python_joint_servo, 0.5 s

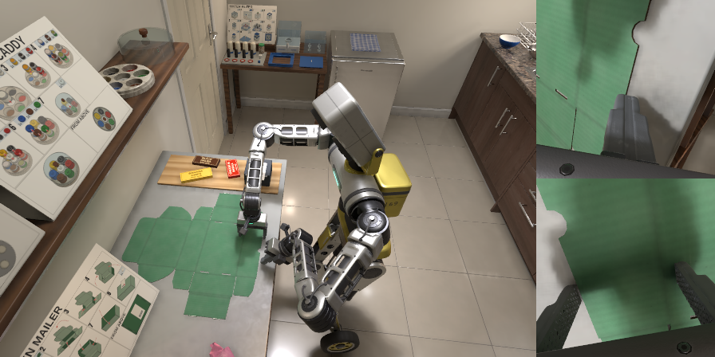R joints 89 15 -111 94 86 -69 2, 412 -18 14, 3 -1 -100, 98 -20 3, 90. L joints 72 47 -108 137 18 -77 2, 373 119 31, 62 -13 -78, -76 16 -63, 0. Torso joints 440. Base. Camera 416 799 1156, -6 -70 -71, -100 9 0
right.servo_j([1.558, 0.253, -1.929, 1.644, 1.501, -1.213, 0.041])
right.gripper.move(0.090)
left.servo_j([1.251, 0.816, -1.884, 2.383, 0.322, -1.348, 0.033])
left.gripper.move(0.000)
torso.move(0.440)
base.move(0.000, 0.000, 0.000)

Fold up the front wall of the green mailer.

right.servo_j([1.514, 0.250, -1.906, 1.548, 1.592, -1.229, -0.078])
right.gripper.move(0.084)
left.servo_j([1.214, 0.812, -1.940, 2.364, 0.186, -1.334, 0.085])
torso.move(0.439)
